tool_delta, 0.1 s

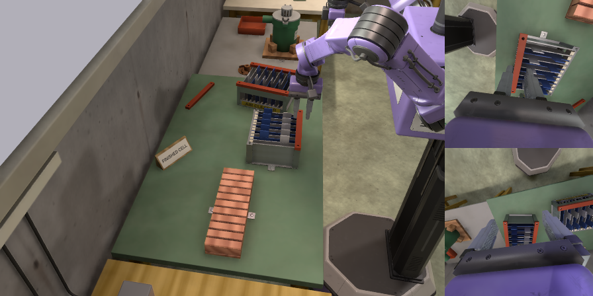R 368 652 1295, 0 100 0, -21 0 -98, 94. L 234 759 1013, 0 100 1, -98 -1 18, 27. Base. Camera 944, -1 66 75, 100 2 0

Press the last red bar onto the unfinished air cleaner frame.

R500501500500500500500 L568497496501500500500 B500500500
